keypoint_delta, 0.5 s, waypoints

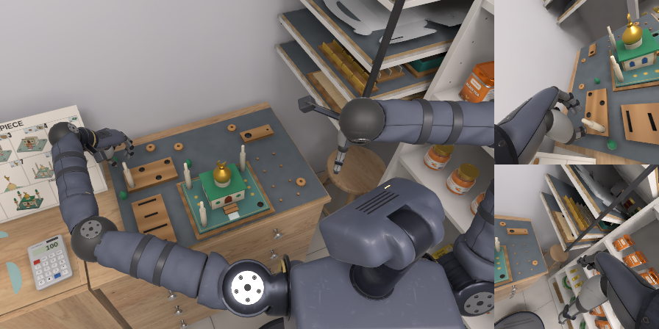R 233 633 535, 0 100 0, 47 0 88, 96, tips 15 -12 123, 21 106 124, 4 106 125, -13 107 122, -28 104 102. L -362 904 716, 3 100 3, -60 5 -80, 28, tips 15 -25 125, 24 -68 125, 6 -68 125, -10 -40 66, -22 -39 59. Base. Camera 1077, 2 79 61, 100 -2 0

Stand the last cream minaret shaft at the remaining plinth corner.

R500500500 L501562500504499505498499498t500500500i500500500m500500500r500500499l500500500 B500500500
